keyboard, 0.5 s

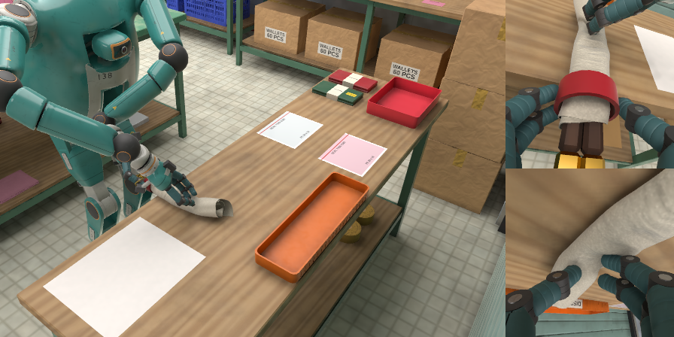R -152 825 958, 62 78 12, -18 0 98, 17, tips 0 -17 146, 12 19 148, -12 16 147. L -277 845 1055, 67 47 -57, -54 -22 -82, 53, tips 0 34 145, 12 -36 146, -12 -36 146. Base. Camera 867, 2 60 80, 100 -3 0

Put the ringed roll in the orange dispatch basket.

R> a21 w12 index 0 -3 -1 L> x15
